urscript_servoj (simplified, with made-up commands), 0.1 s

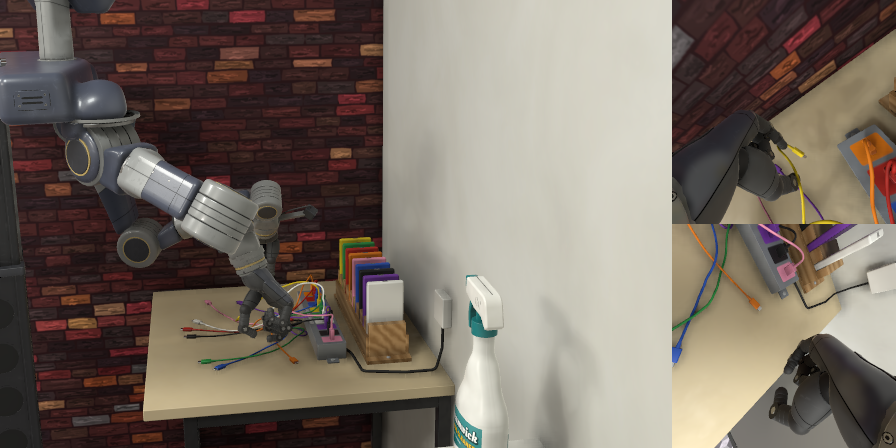R joints 59 76 -120 120 40 -81 65, 337 -243 91, -34 -31 -89, 93 0 -36, 10, tips 18 29 106, 18 65 108, 6 43 74, -10 40 66, -21 39 60. L joints -13 25 -14 82 -33 -113 94, 474 172 79, -1 0 -100, -16 -99 0, 22, tips 15 -21 125, 15 -73 126, 6 -43 74, -10 -40 66, -22 -39 60. Torso joints 645. Base. Camera -71 -1752 739, 34 91 -26, 94 -35 -1
right: servoj([1.0317, 1.3246, -2.0963, 2.0987, 0.7035, -1.4138, 1.1401])
right: rq_move(229)
right: set_thumb([0.018, 0.029, 0.106])
right: set_index([0.018, 0.065, 0.108])
right: set_middle([0.006, 0.043, 0.074])
right: set_ring([-0.010, 0.040, 0.066])
right: set_little([-0.021, 0.039, 0.060])
left: servoj([-0.2209, 0.4372, -0.2357, 1.4244, -0.5735, -1.9755, 1.6354])
left: rq_move(197)
left: set_thumb([0.015, -0.021, 0.125])
left: set_index([0.015, -0.073, 0.126])
left: set_middle([0.006, -0.043, 0.074])
left: set_ring([-0.010, -0.040, 0.066])
left: set_little([-0.022, -0.039, 0.060])
set_torso([0.645])
set_base([0.000, 0.000, 0.0000])

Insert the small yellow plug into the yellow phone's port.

right: rq_move(230)
right: set_index([0.018, 0.065, 0.107])
right: set_middle([0.007, 0.043, 0.074])
right: set_ring([-0.010, 0.040, 0.065])
right: set_little([-0.020, 0.039, 0.060])
left: servoj([-0.2209, 0.4372, -0.2358, 1.4228, -0.5736, -1.9745, 1.6363])
left: set_little([-0.021, -0.039, 0.060])
set_base([0.000, 0.000, 0.0002])
